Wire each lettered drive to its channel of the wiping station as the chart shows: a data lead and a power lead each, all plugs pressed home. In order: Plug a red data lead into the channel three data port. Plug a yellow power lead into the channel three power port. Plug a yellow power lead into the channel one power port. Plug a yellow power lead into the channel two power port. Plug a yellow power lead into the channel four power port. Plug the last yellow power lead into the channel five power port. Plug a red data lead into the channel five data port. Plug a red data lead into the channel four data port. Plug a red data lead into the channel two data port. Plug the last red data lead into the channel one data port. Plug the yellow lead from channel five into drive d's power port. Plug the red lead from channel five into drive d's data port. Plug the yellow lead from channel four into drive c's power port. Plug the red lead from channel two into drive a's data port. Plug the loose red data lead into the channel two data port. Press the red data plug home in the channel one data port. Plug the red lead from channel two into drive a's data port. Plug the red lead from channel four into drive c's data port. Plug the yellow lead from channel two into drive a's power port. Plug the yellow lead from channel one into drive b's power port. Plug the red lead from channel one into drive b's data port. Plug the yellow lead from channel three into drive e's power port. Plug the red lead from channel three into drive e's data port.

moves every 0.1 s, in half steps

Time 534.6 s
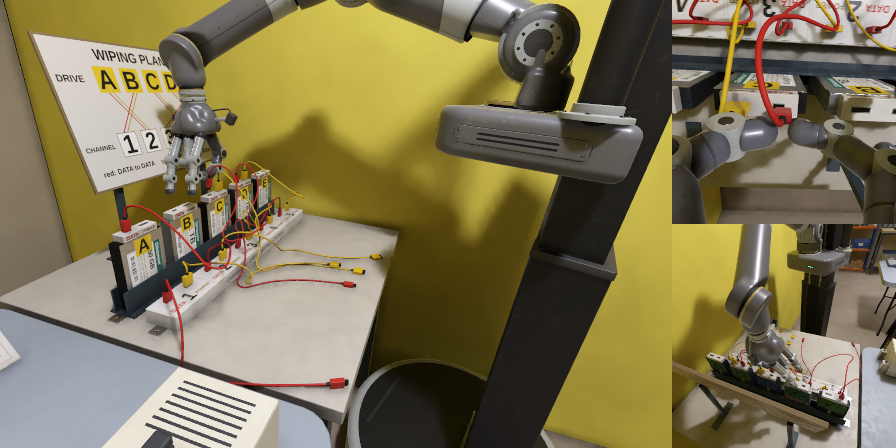C523 R424558451512599496472499404007t500483659i530595676m500513661r470595677e504445453

R502502506
R503502501
hold
hold
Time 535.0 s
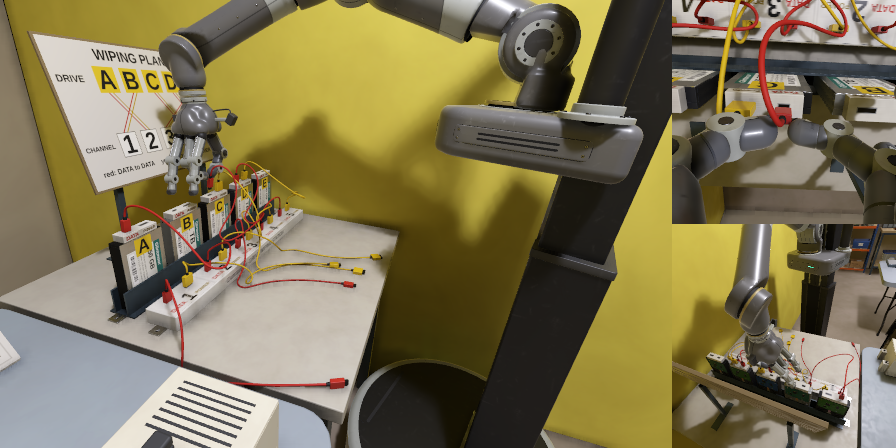C523 R424559452512599497472500404007t500483659i530595676m500513661r470595677e504446452

R496508500502502493500
R495514498501502487500
R494514496501502491500
R497512499
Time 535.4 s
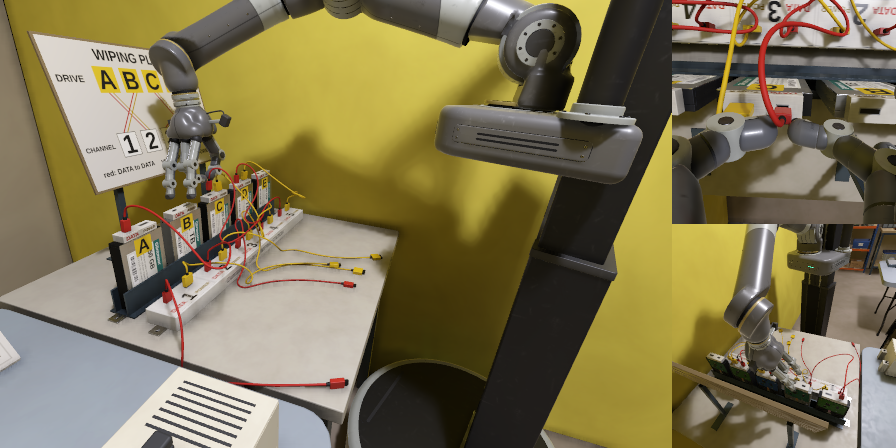C523 R423561451518598498470504405007t500483659i530595676m500513661r470595677e501451449

hold
hold
hold
hold
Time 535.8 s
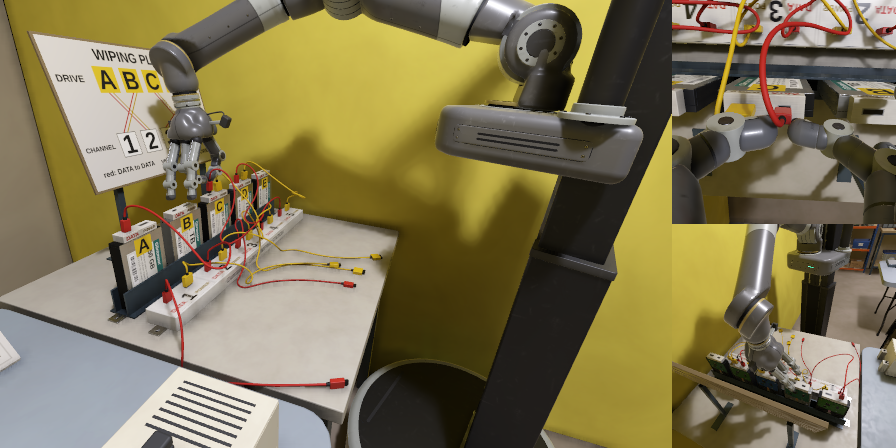C523 R423561452518598498470504405007t500483659i530595676m500513661r470595677e501452449

R499506498
R499508496
R499510496
R499510498
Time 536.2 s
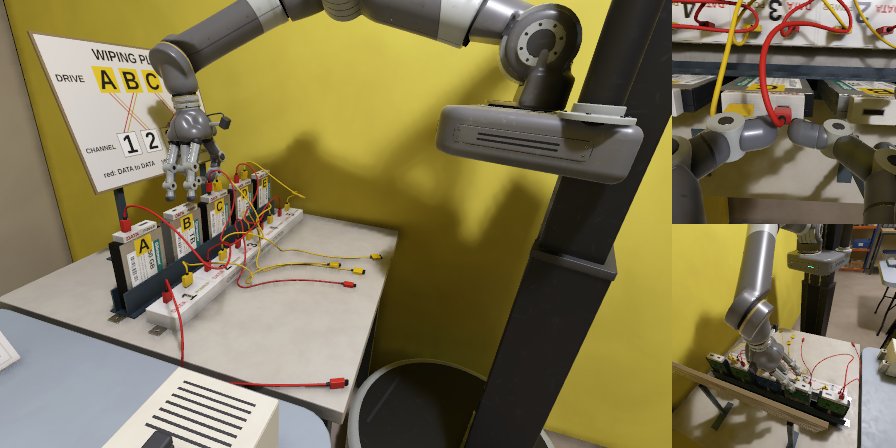C523 R423562451518598498470504405007t500483659i530595676m500513661r470595677e500453449

R499510498
R499510498
R499512496
R500516496
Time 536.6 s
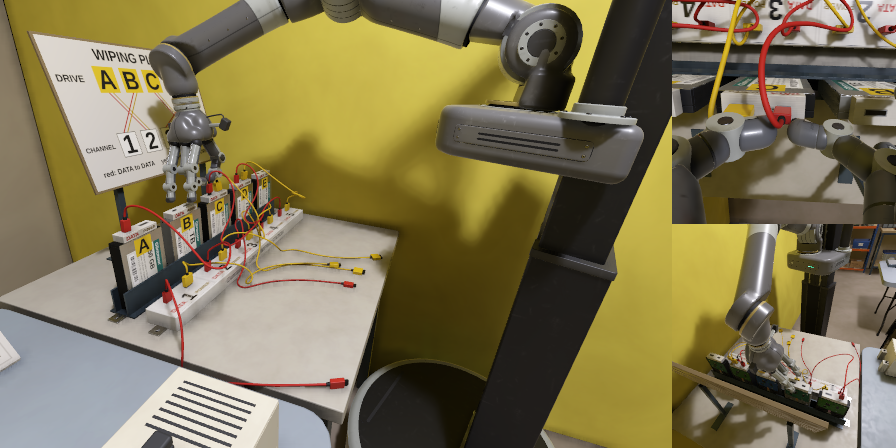C523 R423563452518598499470504405007t500482659i530595676m500512660r470595677e500453449

R501518497
R501522497
R502526495
R502526495
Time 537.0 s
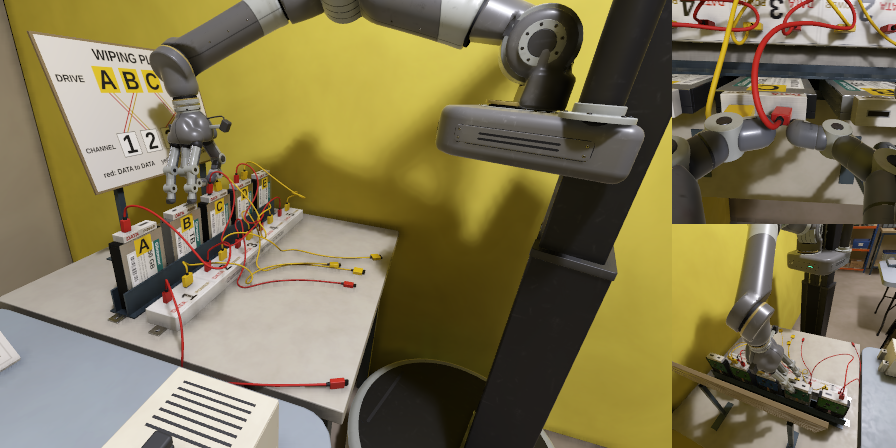C523 R423564452517598499470505405007t500481659i530595676m500512659r470595677e500454449

R504526494
hold
Rm500481490
hold
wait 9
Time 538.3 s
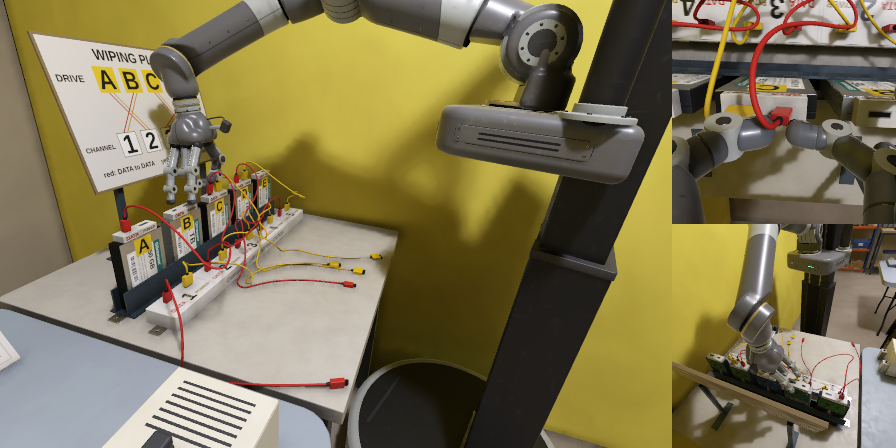C523 R423564452517598500470505405007t500481659i530595676m500511659r470595677e500454448

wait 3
R502518495t500517490m500478487
R502512493t500521488m500473483
R501510491t500521487m500472482
R500510489m500472481
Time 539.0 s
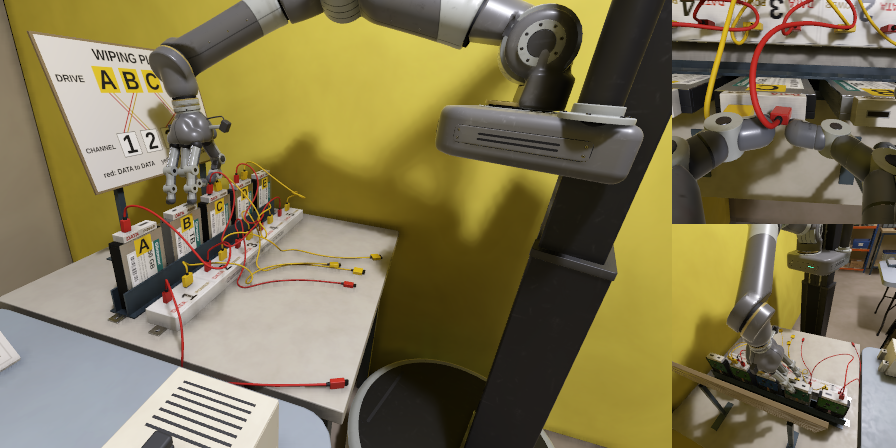C523 R423563452518598499470505405007t500481659i530595676m500511660r470595677e500454448

R500516489t500522486
R501522491m500472480
R503526490
hold
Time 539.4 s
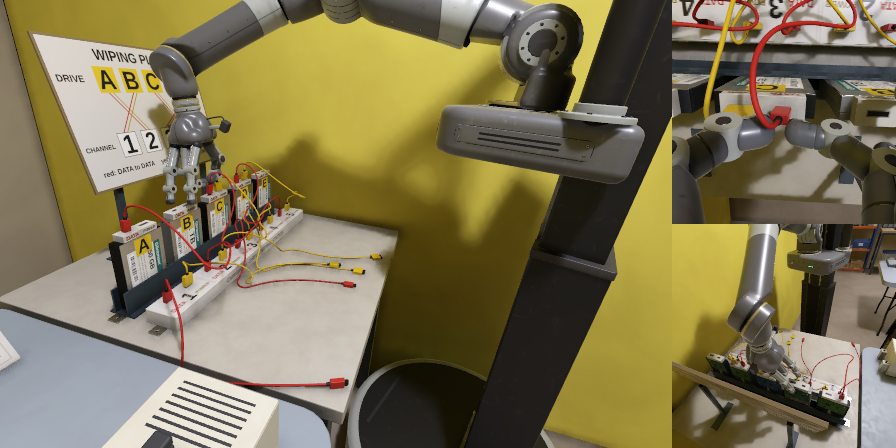C523 R423564452517598500470505405007t500481659i530595676m500511660r470595677e500454448

R503526490
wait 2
R502522489
R500518489
R500514489
R499510487
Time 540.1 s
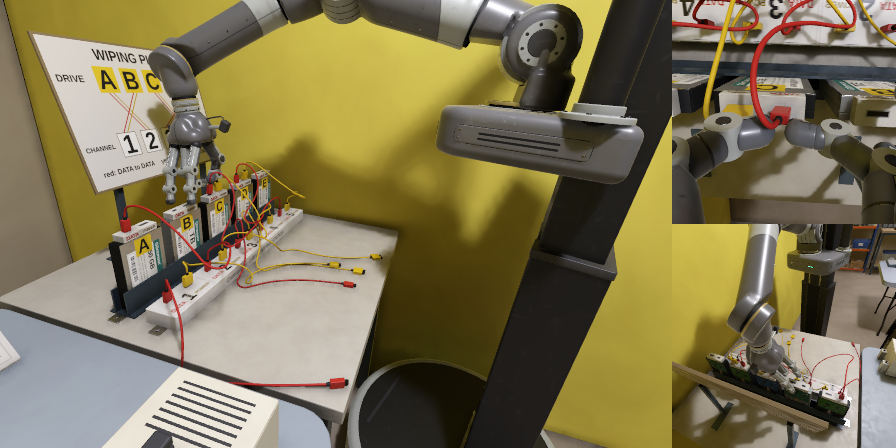C523 R423564452518598500470505405007t500481659i530595676m500511660r470595677e500454448

R499514486
R499518486
R501524487
R501530487
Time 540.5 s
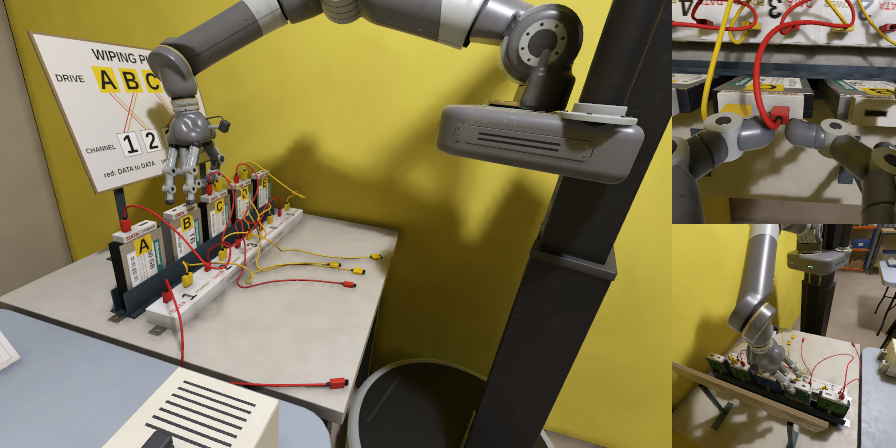C523 R423564451518598500470505405007t500481659i530595676m500511660r470595677e500454448

R502532489
R502530489
hold
hold
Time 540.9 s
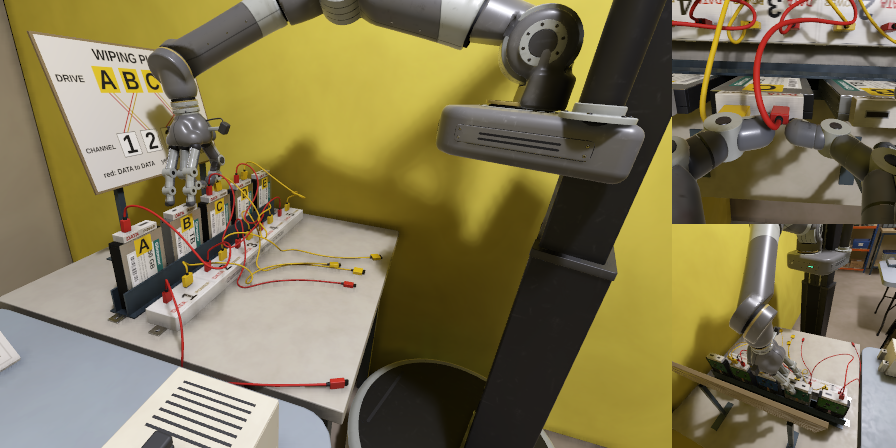C523 R423564451517598500470505405007t500481659i530595676m500511660r470595677e499455447

R501520491
R502514495
R501508497
R500504500
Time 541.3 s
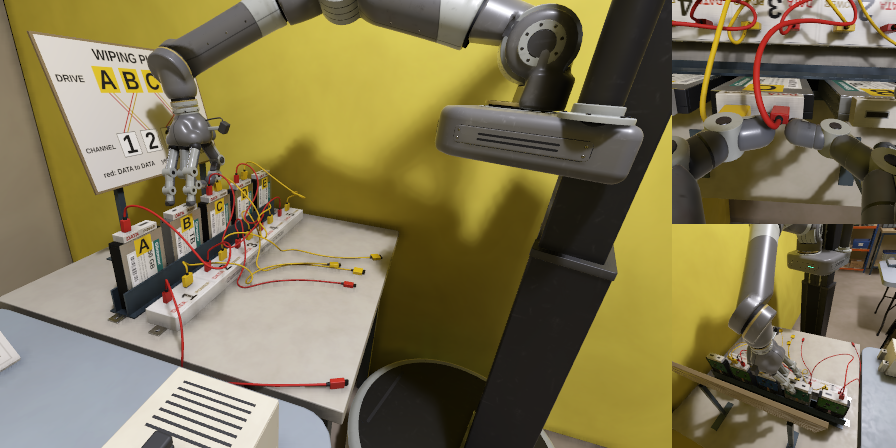C523 R423564451518598500470505405007t500481660i530595676m500511661r470595677e499455448

Rt500517490i500507496m500479485r500508496
R499504498t500507495i500517491m500494494r500520488
Rt500500498i500523487m500505499r500521487
Rt500499498i500519487m500507499r500516489
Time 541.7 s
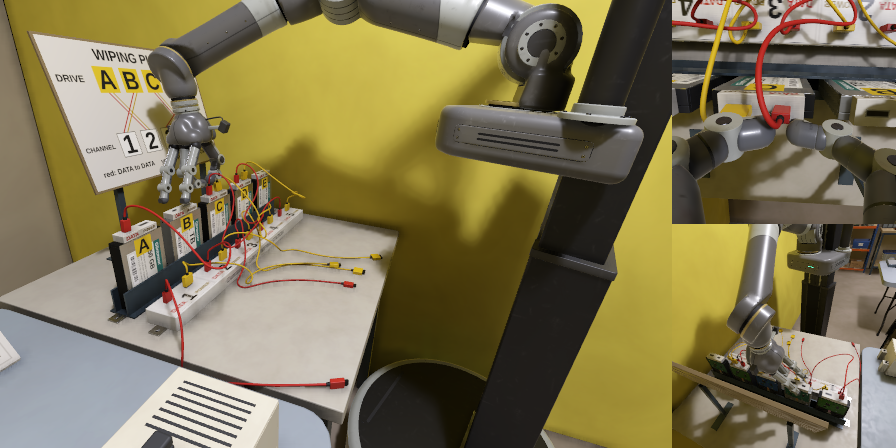C523 R422564451518598499470505405008t500481658i530614666m500513659r470614665e500455448

Ri500514489m500508500r500513490
Rm500504501r500509493
hold
hold
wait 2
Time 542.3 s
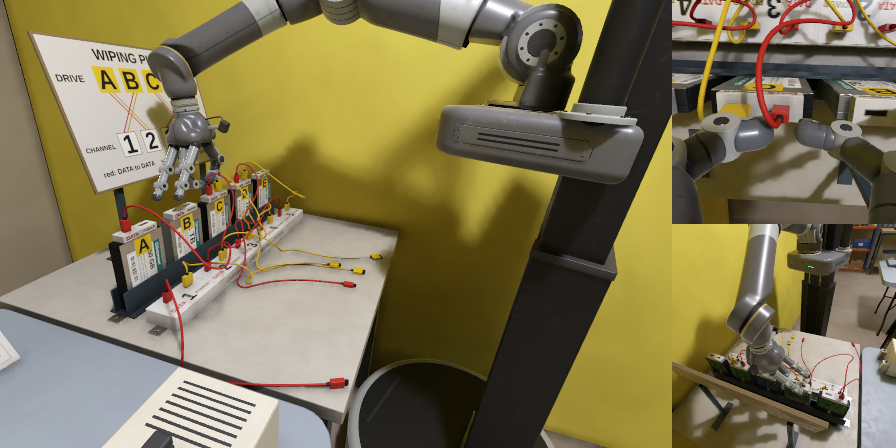C523 R422564451518598499470504405015t500480657i530624657m500518660r470625657e500455448

hold
hold
Rt500500501
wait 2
R516502496498506501500t500491501m500507500
R535494495498514501500t500490500
R559480492496526501500t500489500m500506500
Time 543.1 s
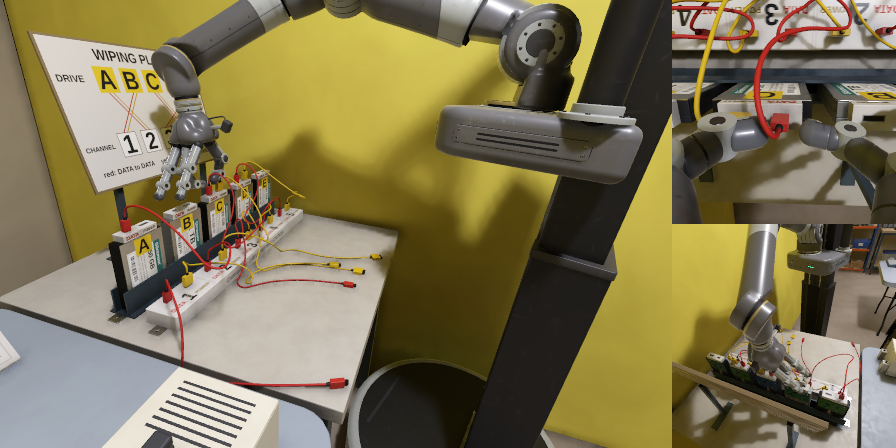C523 R426563450518598498465504406024t500476657i530624657m500523660r470625657e501450449

R581470494497536503500
R593460490498542505500t500497501
R600456487499546503500t500502501
R604454485499546503500t500503500
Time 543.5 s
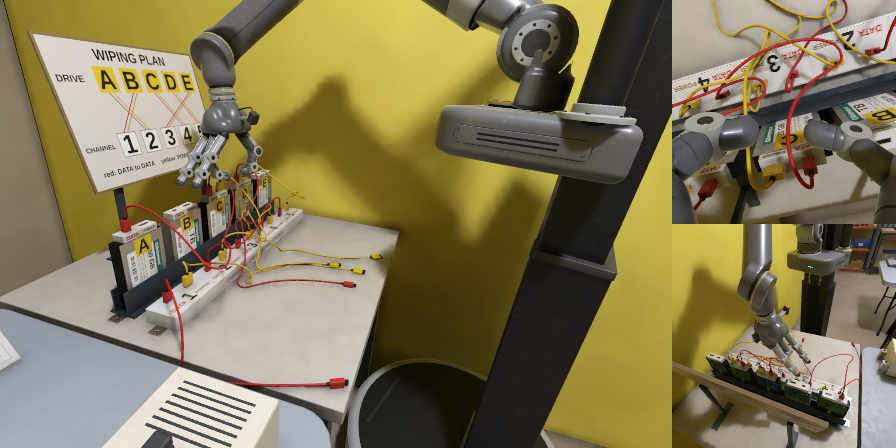C523 R445555448513599493438502422033t500469658i530624657m500525660r470625657e515427455

R606454485499548503500
R606454486499550503500
R606456486501548502500
R603468488500548500500
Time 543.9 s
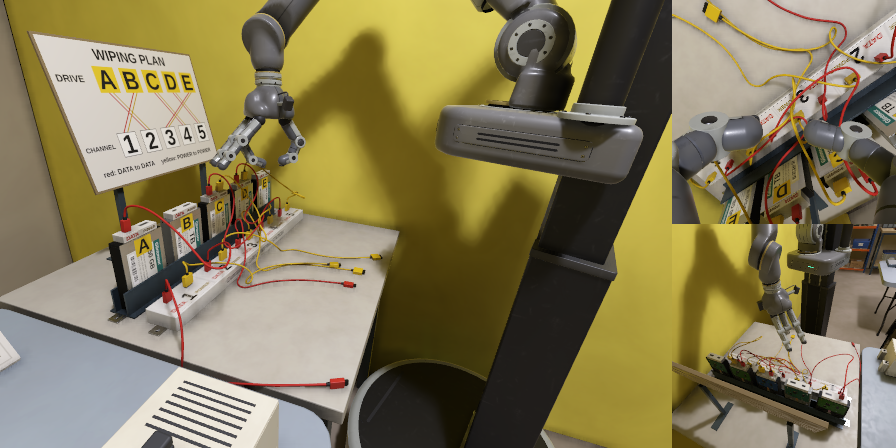C523 R468545445506599490413500450030t500472658i530624657m500525660r470625657e533406453

R600482491500552500500
R594502500503556501500
R590520506503558501500
R583542510503558501500
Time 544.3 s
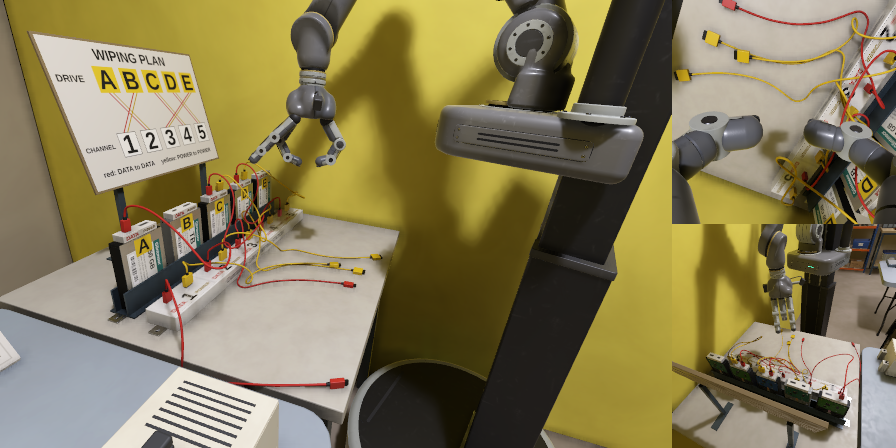C523 R490545444499600491400498491030t500472658i530624657m500525660r470625657e546395447

R577562517503562501500
R574576518504564500500
R573582521506564500500
R573586521506564500500
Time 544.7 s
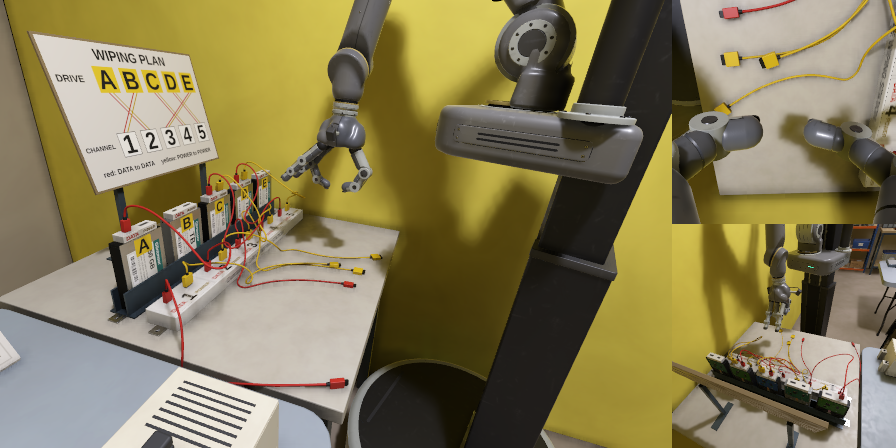C523 R507561449495600495408497540030t500472658i530624657m500525660r470625657e540398447

R571586522506566500500
R571586522506566500500
R571586524506566498500
R569582523506562498500
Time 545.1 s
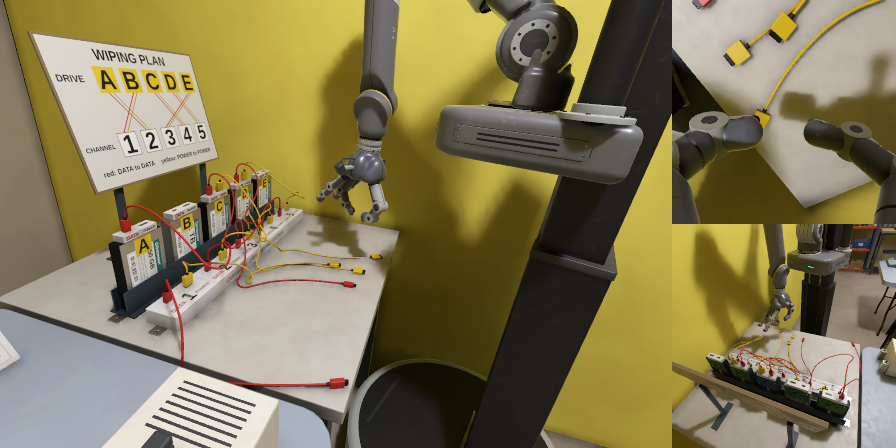C523 R523581454495600501440496580030t500472658i530624657m500525660r470625657e527413455

R566580521506560498500
R551564516506548498500
R531540509504530499500
R516520502502514499500
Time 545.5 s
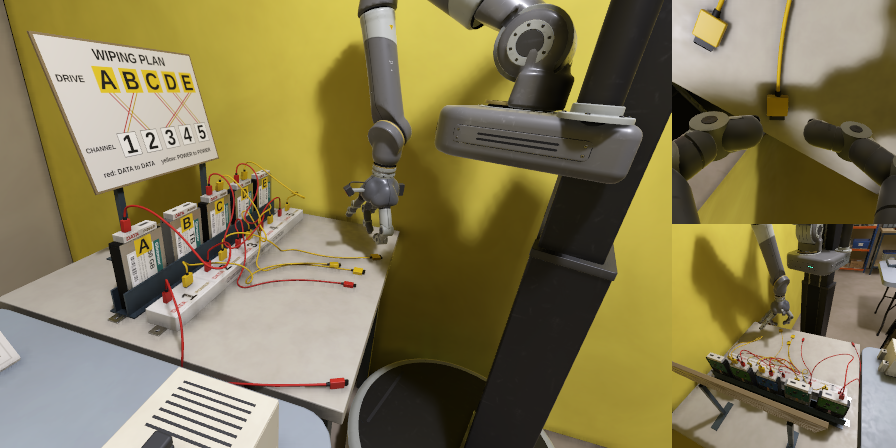C523 R534594458498600506473494596030t500472658i530624657m500525660r470625657e522428468

hold
hold
R500508500
R500518500
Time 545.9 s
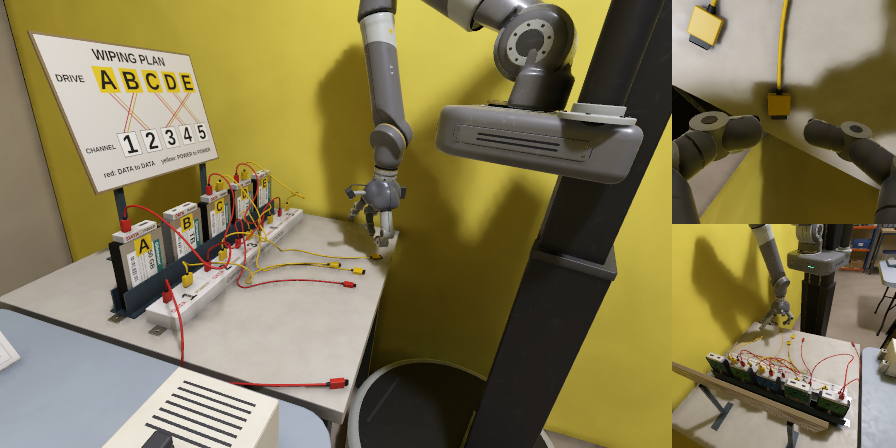C523 R535596458498600506474494596030t500472658i530624657m500525660r470625657e521430469

R498534501
R497546499500498500500
R499548498500496500500
R500544500
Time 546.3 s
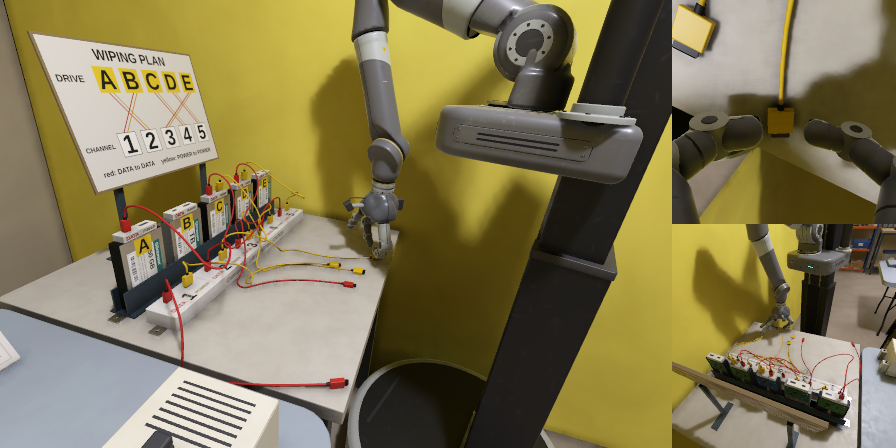C523 R534605457498600506473494596030t500472658i530624657m500525660r470625657e517441472

R500530500
R498516501
R500506500
hold
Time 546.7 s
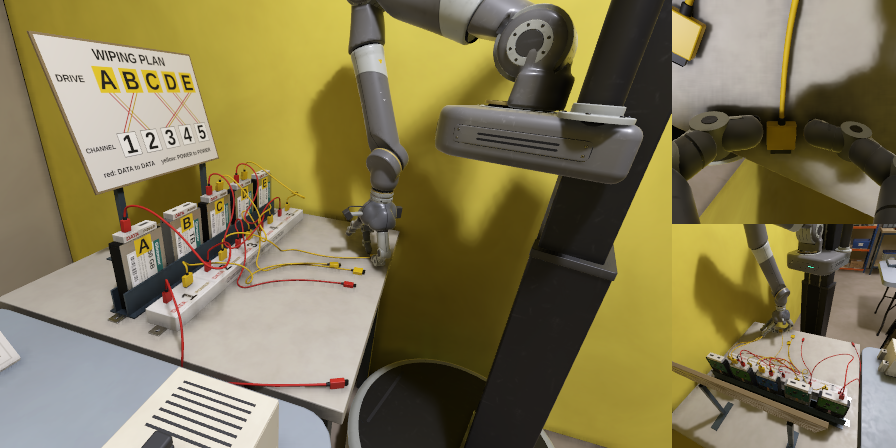C523 R534610458498600506473494596030t500472658i530624657m500525660r470625657e516446473

hold
Rt500503500m500495500
Rt500504500
Rt500504500m500495500
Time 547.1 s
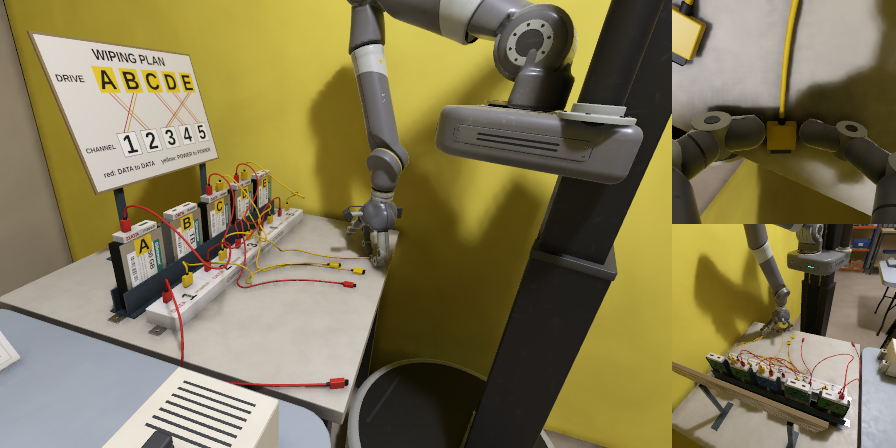C523 R534610458498600506473494596024t500474658i530624657m500521660r470625657e516446473

Rt500504500m500495500
Rm500495500
Rt500503500m500495500
Rt500499499m500499499
Rt500502498i500498502m500495497r500498501
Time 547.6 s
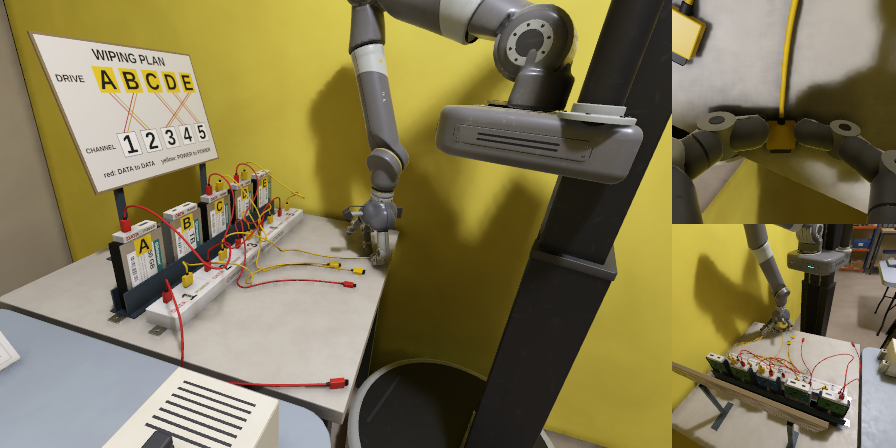C523 R534610458498600506473494596018t500476658i530624657m500517660r470624657e516446473

R500500500i500495504r500497503
R500490500t500503499m500495498r500497503
R500474500t500503499i500495504m500494498r500494505
R499454498t500504499i500495504r500497503
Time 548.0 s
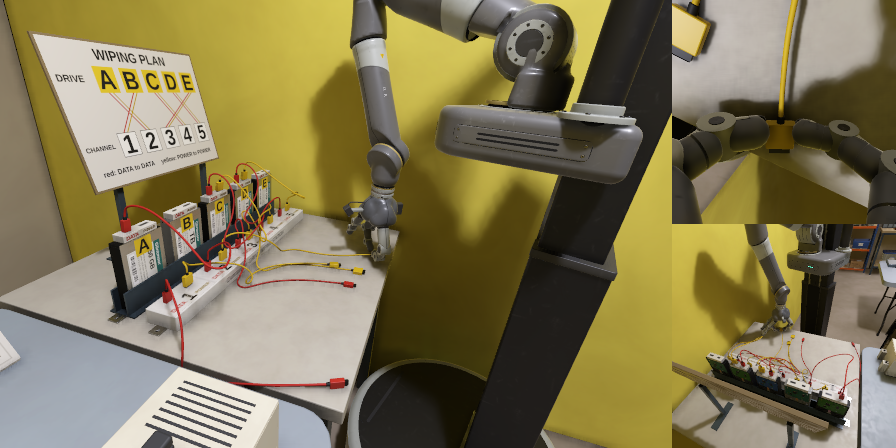C523 R534606457498600506473494596016t500477658i530619662m500516660r470618663e517443472

R499442498t500505498i500494505m500493497r500498502
R500450500t500506497i500494504m500492496r500501499
R500468500m500491495
R500486500t500507497i500496502m500490495r500499501
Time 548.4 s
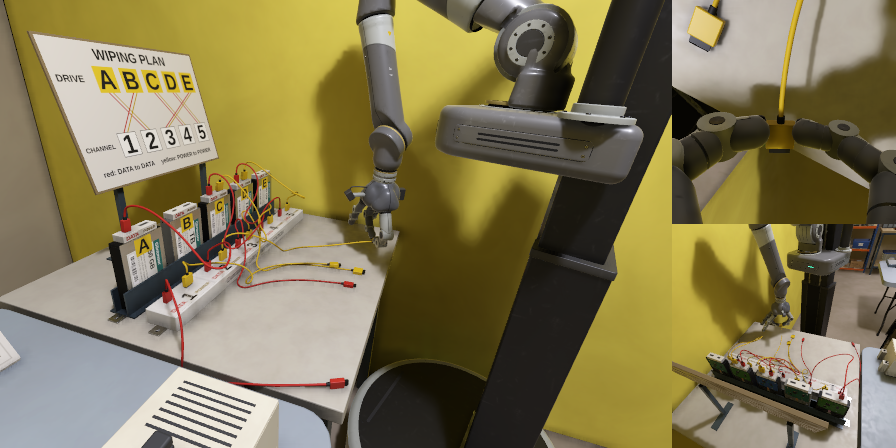C523 R534596457498600506473494596016t500477658i530612667m500516660r470617663e520431468

Ri500497502m500489495r500496503
Rt500508496i500496502m500488494
hold
R498496501500498500500t500509496i500496502m500487493r500497502
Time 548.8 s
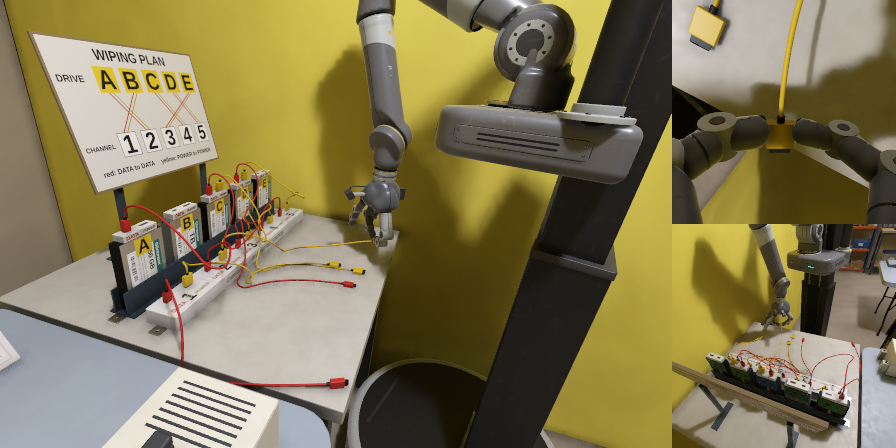C523 R534596457498600506473494596016t500477658i530607669m500516660r470613666e520431468

R490486495500490500500
R479470489500476500500i500497502m500485492r500496502
R462446480500458500500t500510495i500497502m500484492r500496503
R447426474500442500500i500496503m500484491r500495503
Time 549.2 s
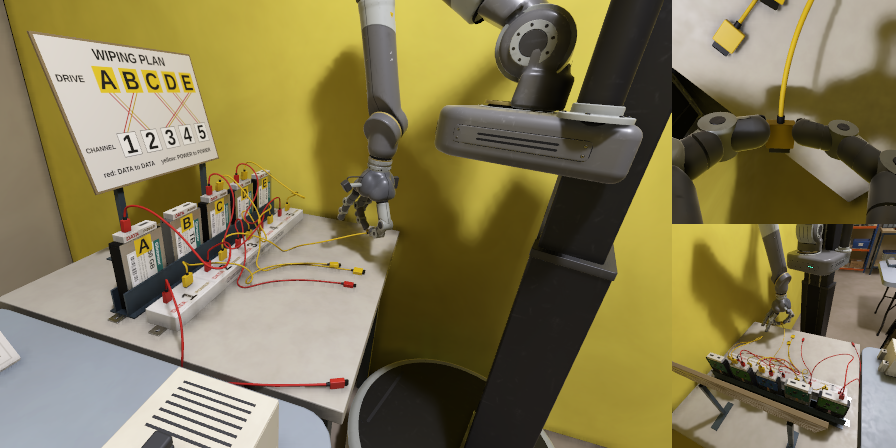C523 R528587454496600505450494586016t500477658i530604671m500516661r470609669e521422460

R438418468500432500500t500511494i500496502m500483491r500495503
R435420461500428500500
R433426455500428500500t500512493i500496502m500482489r500496502
R432434451498428501500i500497502m500481489r500496502
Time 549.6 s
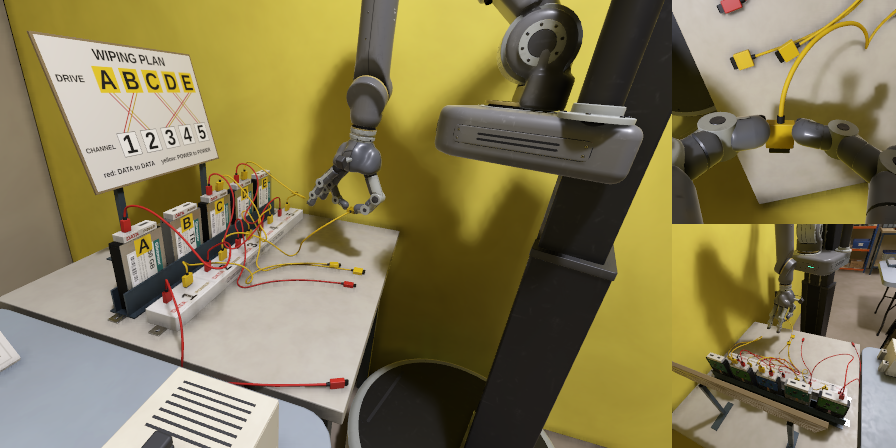C523 R513569445493600503412493546016t500477658i530599674m500516661r470603672e529404440

R432440447496428501500t500513493i500496502r500495502
R430444446496430501500i500497502r500495502
R429446444496430500500i500497501r500495502
R428448442493428498500
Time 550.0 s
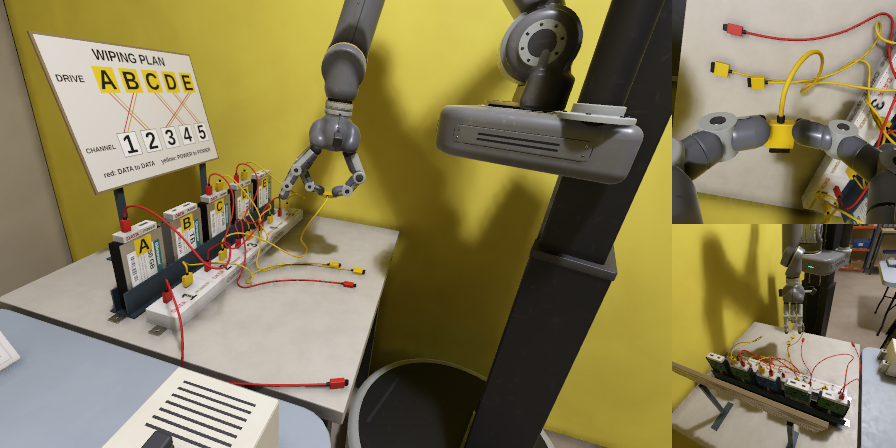C523 R499558434493600498400493499016t500477659i530596676m500516661r470598675e538396435

R427456438492428501500r500497502
R423464434492430501500
R420476426489430500500
R416484423489428498500
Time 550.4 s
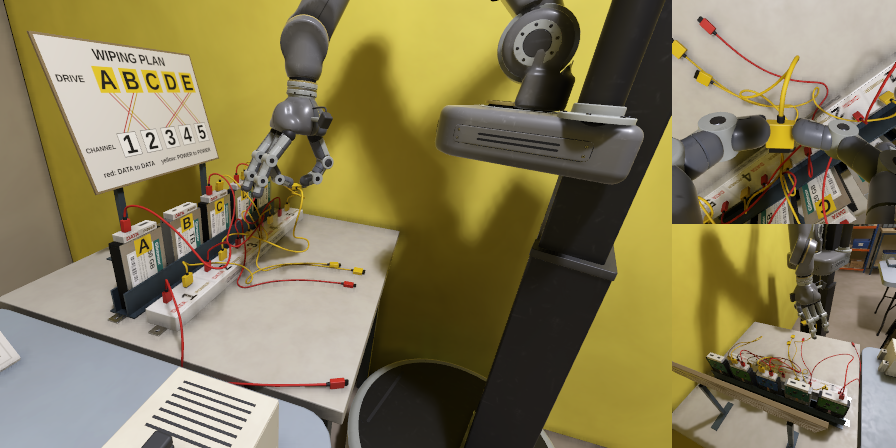C523 R480549416498599488420492440016t500477659i530595676m500516661r470595676e537398440

R416488423488430496500
R416490421488432496500
R417496429488436496500
R417504442490444495500
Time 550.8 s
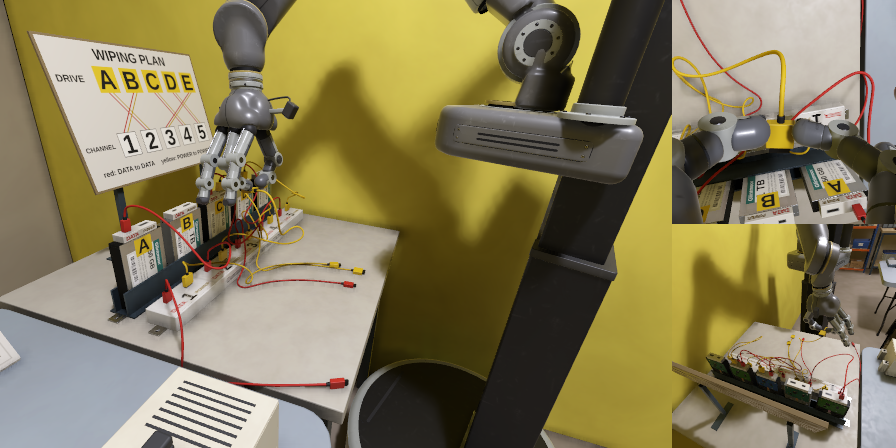C523 R462548400510598482459488409016t500477659i530595676m500516661r470595677e523411444

R417514464492458495500
R419524484495472493500
R418534500495482491500
R419538508496488491500
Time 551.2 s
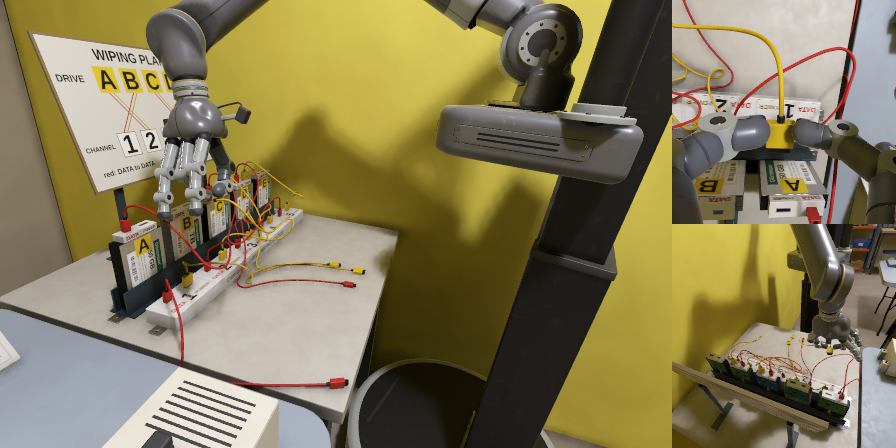C523 R446552397520596481477486404016t500477659i530595676m500516661r470595677e507430442

R423538511497490493500
R426534508498490494500
R435532508498492494500
R445530507499494496500
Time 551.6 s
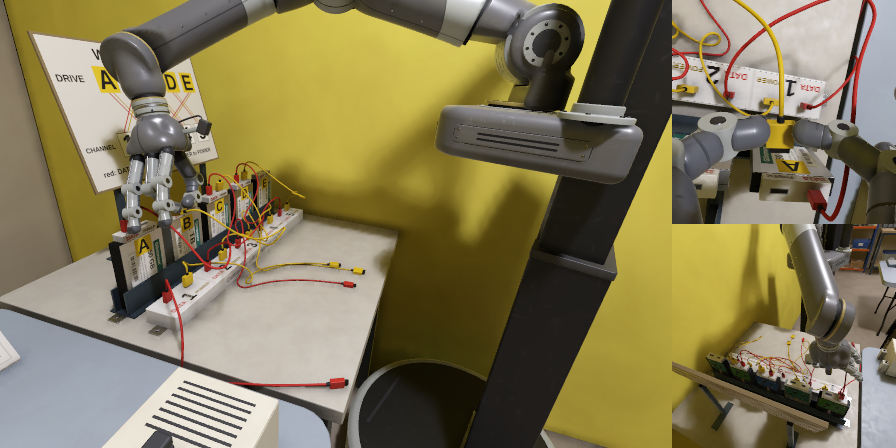C523 R429561399529594480484484402016t500477659i530595676m500516661r470595677e497452435

R449530507499494498500
R464534506499494498500
R476542505t500514493m500479488
R479528506501502504500
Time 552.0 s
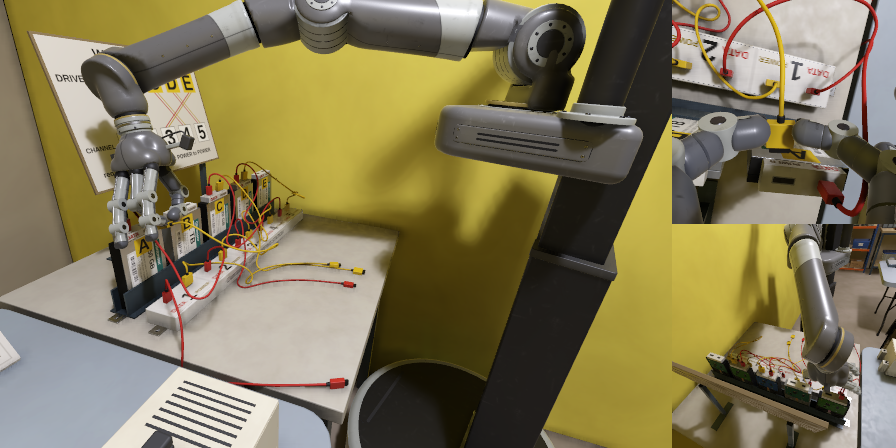C523 R421569400531593481487484402016t500477659i530595676m500516661r470595677e492470427

R477502507503506507500
R479486506506508510500
R481482507507510512500
R478482509505510513500
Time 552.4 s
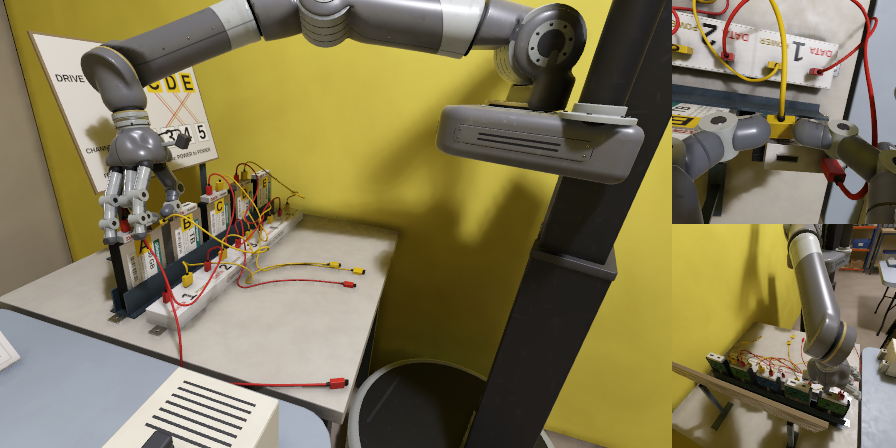C523 R417567401523596483482487403016t500478659i530595676m500516661r470595677e493467427

R478484509505510513500
R481484505508510514500
R483484505508510514500
R486480503504508509500
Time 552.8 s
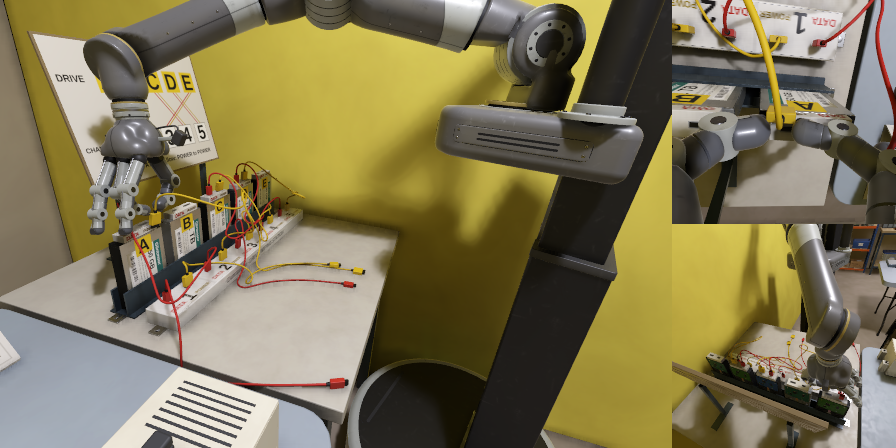C523 R413563403512598487476490403015t500477659i530595676m500516661r470595677e494460429

R492476501503504503500
R486478492511504500500
R476482483519506499500
R483492483516506498500
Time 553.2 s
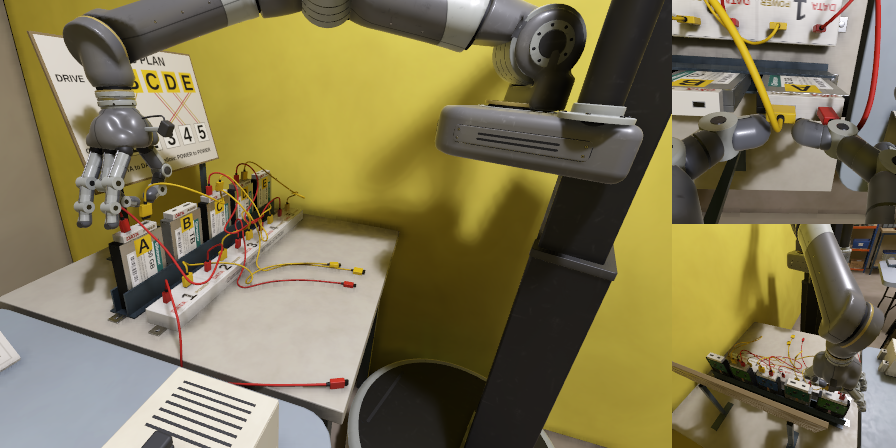C523 R409559401512599495472498404015t500477659i530595676m500516661r470595677e494460423

hold
R501500502
hold
hold
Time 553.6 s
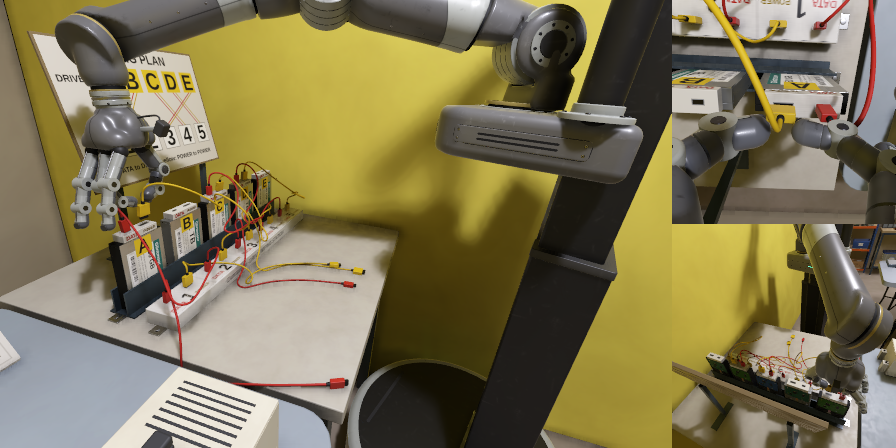C523 R409559401512599496471500404015t500477659i530595676m500516661r470595677e493461420

hold
hold
hold
hold
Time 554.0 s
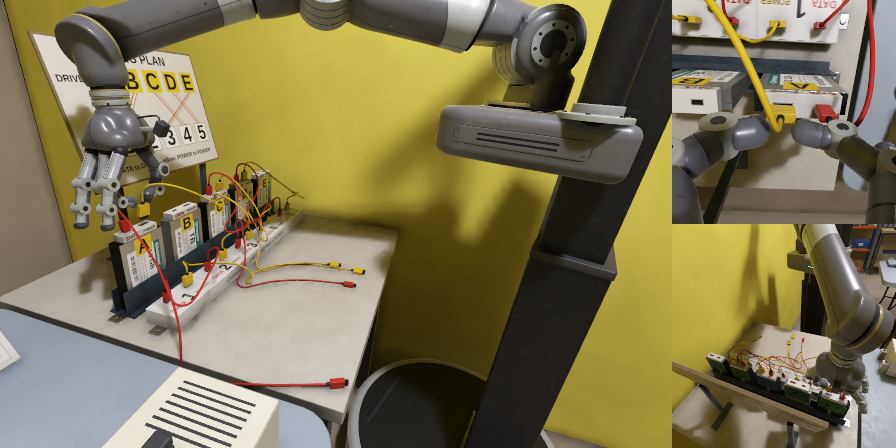C523 R409559401512599496471500404015t500477659i530595676m500516661r470595677e493461420

hold
hold
hold
hold
hold
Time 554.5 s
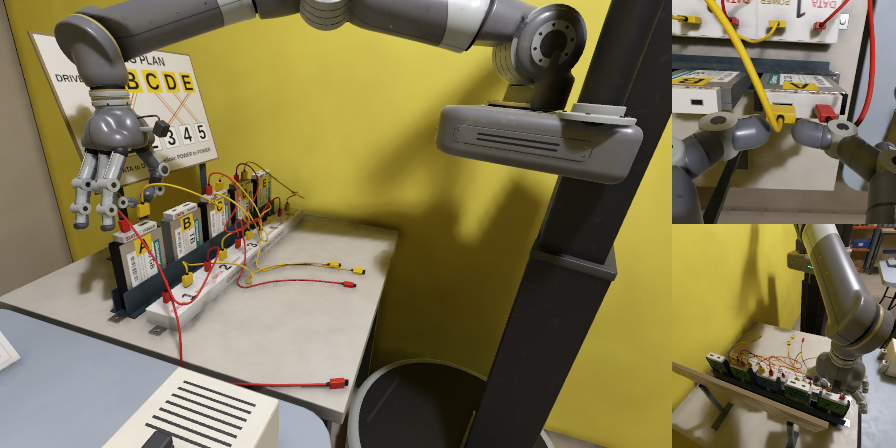C523 R409559401512599496471500404015t500477659i530595676m500516661r470595677e493461420

R501506504491498505500
R500510504484496508500
R498510507489498504500
R499510503496500501500
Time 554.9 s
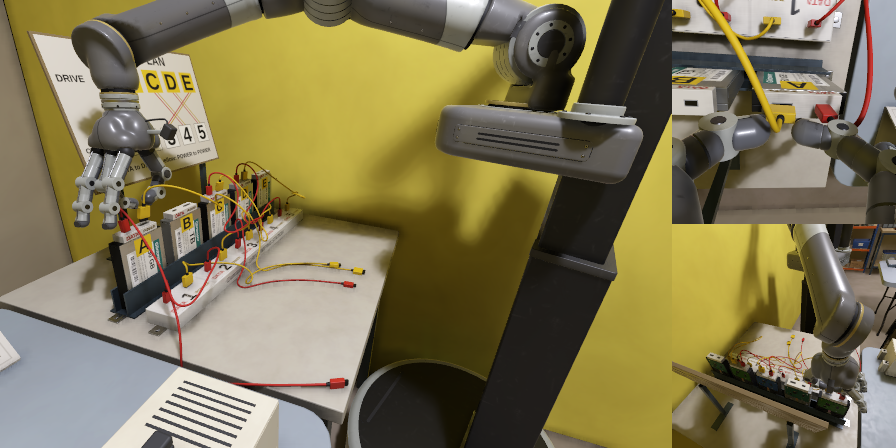C523 R409561401509599489473492404015t500477659i530595676m500516661r470595677e494459426

hold
hold
hold
hold
